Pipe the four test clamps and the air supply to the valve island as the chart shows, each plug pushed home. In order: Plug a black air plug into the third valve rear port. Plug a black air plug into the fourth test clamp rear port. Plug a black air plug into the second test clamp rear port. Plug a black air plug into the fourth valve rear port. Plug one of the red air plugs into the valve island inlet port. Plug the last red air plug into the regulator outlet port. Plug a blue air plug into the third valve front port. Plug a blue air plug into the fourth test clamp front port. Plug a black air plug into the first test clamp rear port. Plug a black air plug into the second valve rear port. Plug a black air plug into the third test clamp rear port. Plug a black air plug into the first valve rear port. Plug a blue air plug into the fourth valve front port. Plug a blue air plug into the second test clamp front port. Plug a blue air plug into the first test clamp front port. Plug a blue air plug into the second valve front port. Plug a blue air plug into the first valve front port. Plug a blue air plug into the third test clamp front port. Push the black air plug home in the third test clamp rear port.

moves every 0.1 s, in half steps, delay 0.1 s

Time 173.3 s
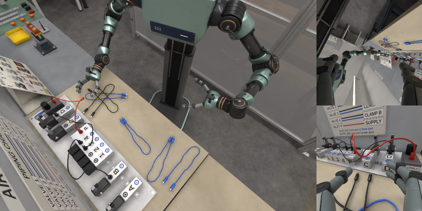C559 R399711394473526407404505529073t500455645i512545646m488545646e434658515 L546678372425534556455536418126t500575645i512426647m488426647e639656402

R584506494542458486500
R581504498541466482500
R568504503535484481500
R554504506531496484500
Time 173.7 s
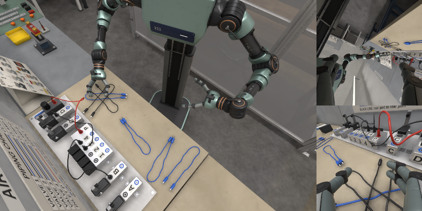C559 R417714393501552415401512506074t500454646i512545647m488545646e424650515 L546678372425535556455536418126t500575645i512426647m488426647e639656402

R550504506529502484500
R557508511532512475500
R560512515535528471500
R554512518535542469500
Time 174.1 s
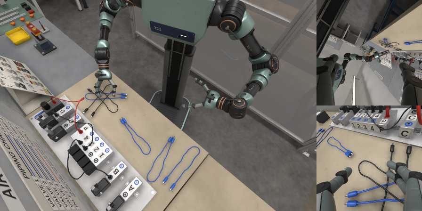C559 R428716395506569428405525516074t500454646i512545647m488545646e427653514 L546678372425535556455536418126t500575645i512426647m488426647e639656402

R546512517533548469500
R538512519531550470500
R534512518529552472500
R530512519527552472500
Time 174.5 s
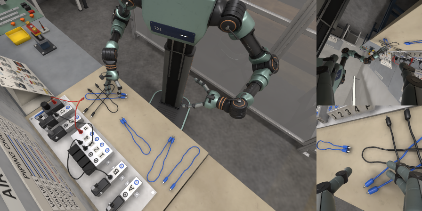C559 R437719399500583445424536554074t500454646i512545647m488545646e444667511 L546678372425535556455536418126t500575645i512426647m488426647e639656402

R528512517528552474500
R524512518530552476500
R524512518532552477500
R522512518533550479500
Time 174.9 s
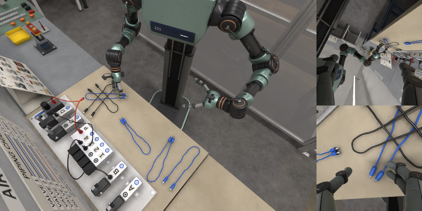C559 R443722403499593463457533584074t500454646i512545647m488545646e462677502 L546678372425535556455536418126t500575645i512426647m488426647e639656402

R522512516535550479500
R519510515533546483500
R517510513532540486500
R515508513530534488500
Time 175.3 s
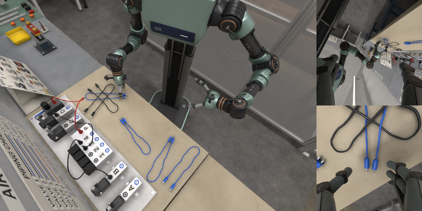C559 R448725406503599486494514599074t500454646i512545647m488545646e472682489 L546678372425534556455536418126t500575645i512426647m488426647e639656402

R513508512529528490500
R507504507519516494500
hold
hold
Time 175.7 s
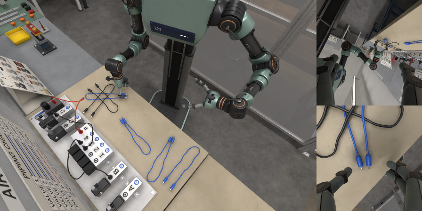C559 R450726408508600502510497599074t500454646i512545647m488545646e475684479 L546678372425534556455536418126t500575645i512426647m488426647e639656402

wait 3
R498500502
hold
R498500502
hold
